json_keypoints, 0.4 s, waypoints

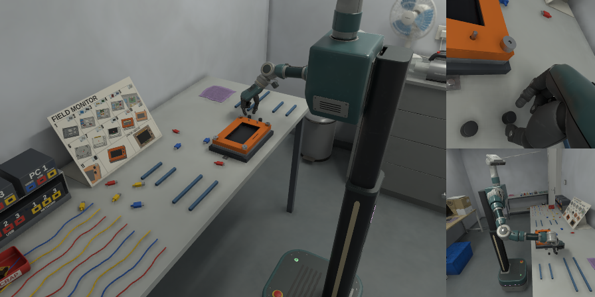R 523 -355 833, 0 0 -100, 65 76 0, 15, tips 15 25 124, 16 66 125, 6 43 74, -10 40 66, -21 39 59. Base. Camera -196 1072 1715, 43 -70 -57, -86 -51 -2
{"arm": {"points": [522.5, -355.3, 953.3, 511.7, -368.5, 833.2, 534.5, -341.9, 833.3], "thumb": [15.0, 24.6, 124.4], "index": [15.5, 66.0, 125.1], "middle": [6.3, 43.3, 73.6], "ring": [-10.1, 40.3, 65.7], "little": [-21.0, 39.3, 59.3]}, "base": [0.0, 0.0, 0.000]}

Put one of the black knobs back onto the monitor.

{"arm": {"points": [522.2, -355.9, 939.1, 510.7, -369.9, 819.0, 535.0, -341.7, 819.2], "thumb": [15.1, 24.4, 124.0], "index": [15.4, 68.3, 125.2], "middle": [6.2, 43.7, 73.3], "ring": [-10.2, 40.5, 65.9], "little": [-21.5, 39.3, 59.1]}}
